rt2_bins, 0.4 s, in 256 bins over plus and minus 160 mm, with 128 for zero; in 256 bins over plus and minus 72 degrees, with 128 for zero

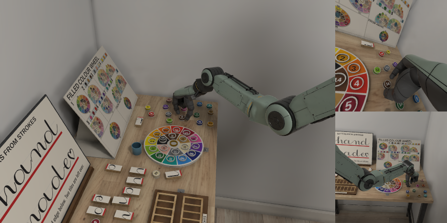R 577 -494 31, 0 0 -100, 80 -59 0, 21, tips 19 28 148, 20 84 150, 8 53 89, -13 49 80. Base. Camera 475 568 815, 13 -80 -59, -99 -17 2

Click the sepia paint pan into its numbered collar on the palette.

0 128 128 121 128 128 128 210 128 128 128 128 128 128 128 128 128 128 128 128 128 128 128
